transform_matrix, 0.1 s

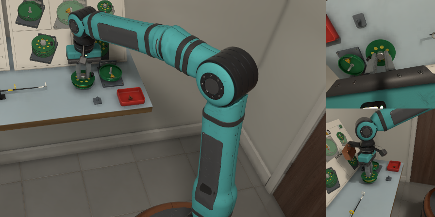R 467 501 48, 0 0 -100, -40 92 0, 21. Camera -626 282 1030, 71 -6 -70, 8 -98 16
matrix: -0.919 -0.395 0.002 0.467 -0.395 0.919 0.000 0.501 -0.002 -0.001 -1.000 0.048; gripper: 0.021

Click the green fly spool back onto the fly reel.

matrix: -0.919 -0.395 0.003 0.482 -0.395 0.919 0.001 0.483 -0.003 0.000 -1.000 0.093; gripper: 0.000
